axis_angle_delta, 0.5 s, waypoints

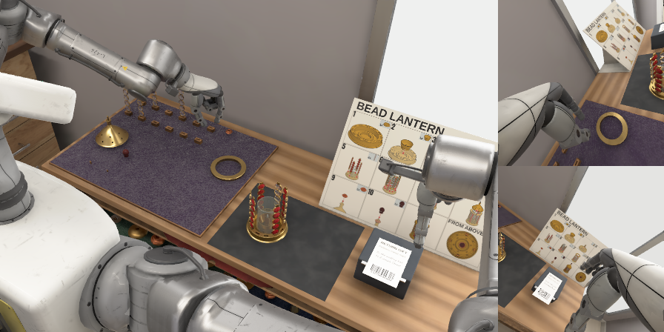R 474 -500 322, 0 0 -100, 100 0 0, 104, tips 9 -10 133, 25 112 135, 6 113 135, -11 113 131. L 682 95 171, 2 -6 -100, -81 59 -5, 9, tips 16 -32 134, 17 -69 136, 7 -47 80, -11 -43 71. Base. Camera -176 -509 939, 65 37 -67, 50 -86 2

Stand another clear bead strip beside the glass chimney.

right position: 0.0 0.0 0.0; thumb: 0.0 0.0 0.0; index: 0.0 0.0 0.0; middle: 0.0 0.0 0.0; ring: 0.0 0.0 0.0
left position: 11.7 17.3 0.0; rotation: 0.09 0.05 0.99 29.8; gripper: 0.9; thumb: 0.0 0.1 0.0; index: 0.0 0.0 0.0; middle: 0.0 0.0 0.0; ring: 0.0 0.0 0.0
base: 0.0 0.0 0.0
